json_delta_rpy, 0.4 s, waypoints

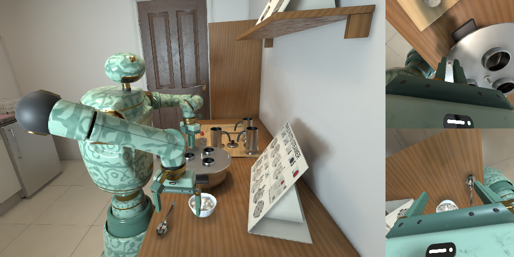R 364 -421 961, 0 0 -100, -99 10 0, 110. L 358 72 947, 0 -1 -100, 70 -72 0, 17. Base. Camera 474 -916 1388, -10 94 -33, 99 8 -6

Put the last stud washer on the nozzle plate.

{"right": {"position": {"x": 0.1, "y": 0.1, "z": 0.0}}, "left": {"position": {"x": -0.2, "y": -0.5, "z": -6.9}, "grip": 0.25}, "base": {"forward": 0.1, "left": -0.1, "turn_left": 0.0}}
